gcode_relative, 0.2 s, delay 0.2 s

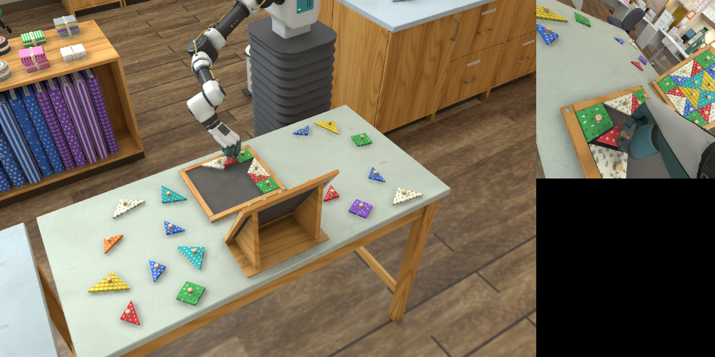R 419 -572 56, 0 0 -100, 87 49 0, 2, tips 15 34 124, 16 58 125, 7 44 67, -10 41 59, -22 41 53. Base. Camera 1652 -1158 1182, -63 38 -68, 53 85 -2

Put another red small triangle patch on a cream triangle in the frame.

G91 G1 X-1.3 Y0.4 Z-6.1 A0.0 B0.0 C0.0 S0.0
